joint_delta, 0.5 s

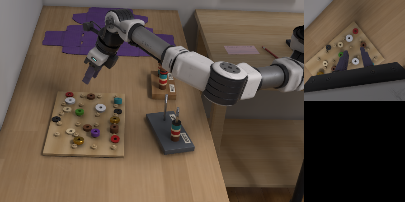R joints -51 99 83 90 91 74 -23, 877 22 112, 40 -13 -91, -30 -95 0, 35. Torso joints 579. Base. Camera 570 1344 866, 7 -85 -52, -99 -12 6

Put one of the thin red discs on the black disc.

R640449521286486469708500
